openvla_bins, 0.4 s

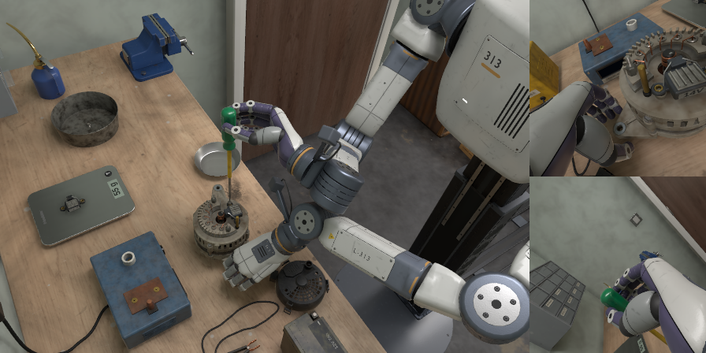R -62 -98 792, -99 -11 6, 13 -80 59, 19, tips 16 33 123, 20 68 126, 4 66 124, -13 65 123, -28 64 109. L -44 189 962, -20 42 88, 86 -36 37, 44, tips 15 -17 124, 21 -76 125, 4 -76 125, -12 -76 122, -28 -79 109. Base. Camera 914, 6 -64 -77

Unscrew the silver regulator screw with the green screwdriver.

128 130 127 128 128 128 12 128 128 128 128 128 128 128 128 128 128 128 128 128 128 128 128 128 128 128 128 128 116 128 128 128 128 128 128 128 128 128 128 128 128 128 128 128 128 128 128
